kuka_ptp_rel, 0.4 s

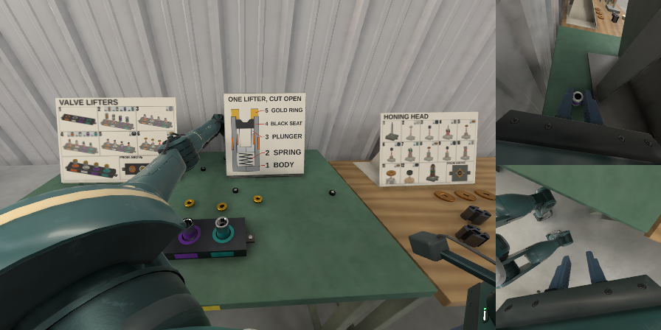R joints 96 37 -81 133 -78 95 17, 289 -100 66, 0 1 -100, 99 -17 0, 30. L joints 76 49 -62 23 -54 83 -87, 615 470 33, 47 -67 -57, -82 -57 0, 19. Torso joints 286. Base. Head 42 33. Camera 96 60 384, 62 56 -55, 67 -74 0

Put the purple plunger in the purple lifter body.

L: PTP_REL {A1 10.23, A2 3.60, A3 -4.59, A4 -0.07, A5 -7.22, A6 8.47, A7 4.03}
L: GRIP(0.2)
